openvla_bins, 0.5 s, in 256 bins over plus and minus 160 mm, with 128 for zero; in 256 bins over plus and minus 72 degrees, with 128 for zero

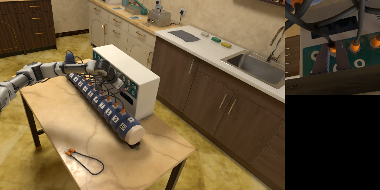R -113 -31 1153, 34 44 83, -65 -53 55, 13. Base. Camera 1687, 13 -79 -59

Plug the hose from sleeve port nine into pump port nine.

139 124 137 128 129 128 1 128 128 128
